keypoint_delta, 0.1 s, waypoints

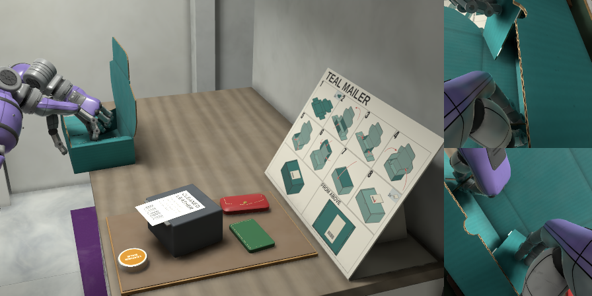R -360 562 1178, 36 91 -19, 80 -20 56, 63, tips 15 8 125, 21 86 126, 3 87 126, -13 86 122. L -342 604 1371, 39 78 49, -78 0 63, 0, tips 13 -39 124, 22 -50 126, 3 -51 124, -13 -52 120. Base. Camera 633, 0 44 90, 100 0 0

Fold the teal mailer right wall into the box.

R503505499497498500490504496i500500500m502497501r500500500 L500502500499502499499502499t511464481i496526487m501509496r501504498 B500500500
